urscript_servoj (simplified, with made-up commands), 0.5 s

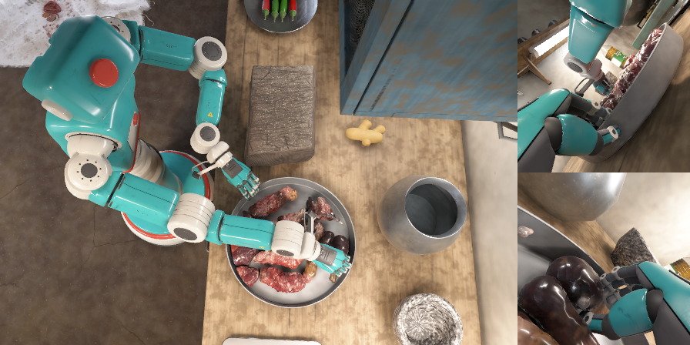R joints 75 19 -13 36 9 -47 17, 576 -279 825, 30 -6 -95, 89 -34 30, 24, tips 10 12 82, 14 48 84, 3 45 83, -8 45 81, -18 46 72. L joints 72 13 -89 107 -7 -51 74, 370 -141 826, 47 -44 -77, -54 55 -64, 0, tips 10 -26 82, 16 -37 84, 3 -36 83, -8 -39 80, -18 -40 72. Torso joints 230. Camera 413 -349 1763, -2 27 -96, 100 5 -1
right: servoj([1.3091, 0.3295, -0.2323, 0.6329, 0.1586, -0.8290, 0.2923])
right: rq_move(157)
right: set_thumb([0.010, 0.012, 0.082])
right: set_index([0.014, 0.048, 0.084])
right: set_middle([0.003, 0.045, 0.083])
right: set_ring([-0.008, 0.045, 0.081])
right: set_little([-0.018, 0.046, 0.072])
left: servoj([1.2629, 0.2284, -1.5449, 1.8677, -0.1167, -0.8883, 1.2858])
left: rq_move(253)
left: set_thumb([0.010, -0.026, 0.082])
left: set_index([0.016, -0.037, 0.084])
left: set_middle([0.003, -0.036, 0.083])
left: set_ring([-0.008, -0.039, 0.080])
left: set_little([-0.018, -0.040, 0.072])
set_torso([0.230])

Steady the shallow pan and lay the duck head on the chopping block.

right: servoj([1.3086, 0.3300, -0.2322, 0.6348, 0.1588, -0.8297, 0.2924])
right: rq_move(247)
right: set_thumb([0.011, 0.030, 0.078])
right: set_index([0.014, 0.036, 0.081])
right: set_middle([0.003, 0.040, 0.081])
right: set_ring([-0.008, 0.039, 0.081])
right: set_little([-0.018, 0.040, 0.072])
left: servoj([1.2584, 0.2297, -1.5457, 1.8701, -0.1228, -0.8877, 1.2881])
left: rq_move(255)
left: set_thumb([0.012, -0.038, 0.077])
left: set_index([0.013, -0.025, 0.079])
left: set_middle([0.003, -0.030, 0.081])
left: set_ring([-0.008, -0.038, 0.079])
left: set_little([-0.018, -0.038, 0.072])
